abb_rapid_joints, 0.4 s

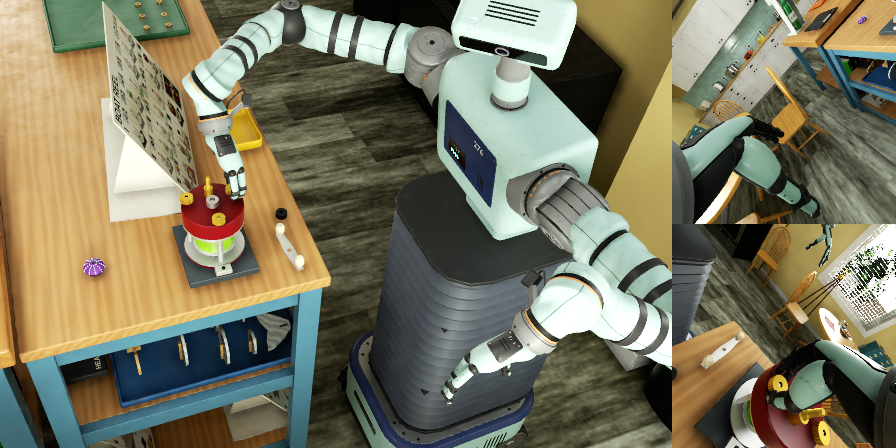R joints 87 61 -67 86 144 -81 -29, 538 -143 154, 0 -1 -100, -1 100 -1, 22, tips 12 24 105, 20 60 105, 5 57 105. L joints -27 83 65 123 121 -100 53, 356 449 248, 0 0 -100, -100 0 0, 81, tips 13 10 103, 18 -89 104, 3 -90 105. Torso joints 214. Base. Camera 841 877 1188, -32 -61 -73, -92 39 8
T_ROB_R: MoveAbsJ [87.1,61.1,-66.8,86.0,143.7,-80.6,-28.8], vmax, fine, tool0;
T_ROB_R: g_MoveTo 22.2;
T_ROB_R: Set_thumb [12.5,23.6,104.5];
T_ROB_R: Set_index [19.7,59.7,105.3];
T_ROB_R: Set_middle [5.3,56.9,104.8];
T_ROB_L: MoveAbsJ [-26.5,83.3,65.1,122.9,121.3,-99.6,52.9], vmax, fine, tool0;
T_ROB_L: g_MoveTo 80.6;
T_ROB_L: Set_thumb [12.7,10.3,103.3];
T_ROB_L: Set_index [17.8,-89.0,104.3];
T_ROB_L: Set_middle [3.4,-89.5,105.3];
Set_torso [213.8];
Set_base [0.0,0.0,0.0];

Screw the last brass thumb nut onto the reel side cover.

T_ROB_R: MoveAbsJ [96.7,70.4,-82.1,108.3,100.7,-55.1,37.7], vmax, fine, tool0;
T_ROB_R: g_MoveTo 0.4;
T_ROB_R: Set_thumb [13.7,41.7,97.9];
T_ROB_R: Set_index [19.0,50.2,103.0];
T_ROB_R: Set_middle [4.6,49.8,101.7];
T_ROB_L: MoveAbsJ [-26.5,83.3,64.2,122.9,120.7,-99.0,52.6], vmax, fine, tool0;
Set_torso [216.3];
